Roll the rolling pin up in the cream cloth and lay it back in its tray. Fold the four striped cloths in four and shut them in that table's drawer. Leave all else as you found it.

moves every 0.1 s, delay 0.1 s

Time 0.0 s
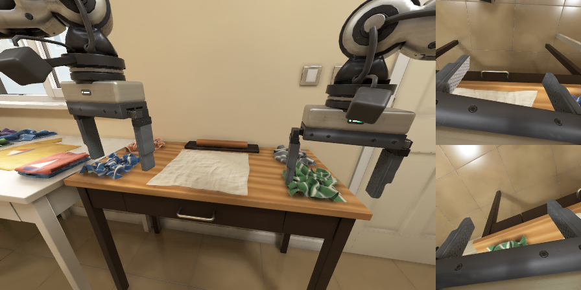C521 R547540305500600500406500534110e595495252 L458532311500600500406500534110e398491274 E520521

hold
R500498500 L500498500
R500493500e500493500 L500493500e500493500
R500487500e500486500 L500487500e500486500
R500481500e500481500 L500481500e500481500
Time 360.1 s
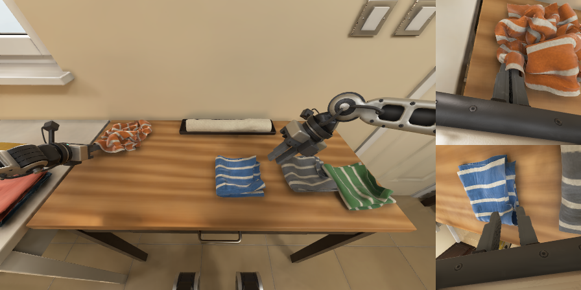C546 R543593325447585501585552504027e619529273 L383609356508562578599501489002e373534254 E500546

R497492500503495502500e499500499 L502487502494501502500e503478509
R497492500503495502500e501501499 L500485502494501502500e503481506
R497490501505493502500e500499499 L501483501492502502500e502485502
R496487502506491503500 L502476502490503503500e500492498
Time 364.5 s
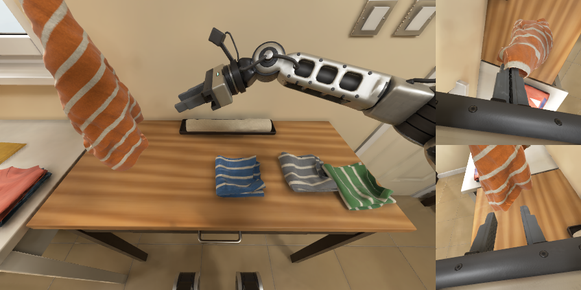C546 R476550335409542500501500600036e588536300 L428500336500596529500529404002e396488269 E500546

hold
hold
hold
hold
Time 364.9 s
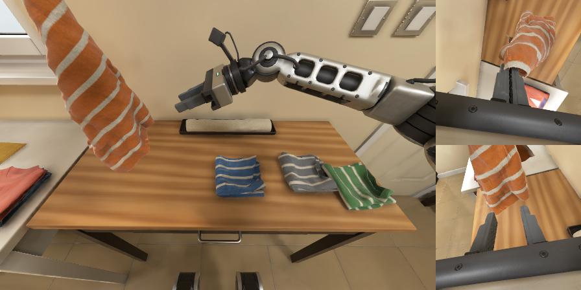C546 R476550335409542500501500600036e588536300 L428500336500596529500529404002e396488269 E500546

hold
hold
hold
hold
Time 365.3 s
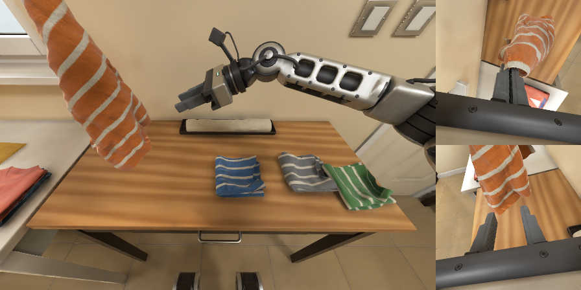C546 R476550335409542500501500600036e588536300 L428500336500596529500529404002e396488269 E500546

hold
hold
hold
hold
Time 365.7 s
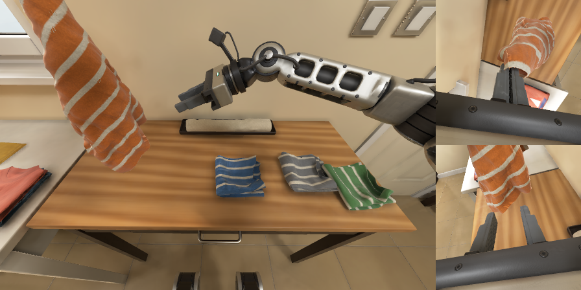C546 R476550335409542500501500600036e588536300 L428500336500596529500529404002e396488269 E500546

hold
hold
hold
hold
